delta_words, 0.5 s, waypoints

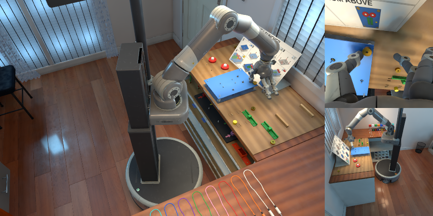R 543 1074 1091, 2 100 -2, 48 -3 -88, 85, tips 0 -56 176, 30 123 159, 0 53 178, -30 124 157. Base. Camera 1955, -4 76 65, 100 5 0

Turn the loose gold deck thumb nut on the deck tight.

R right 40 down 1 near 9 tipaway 0 close 10t500503500i500502498m500500500r500500500
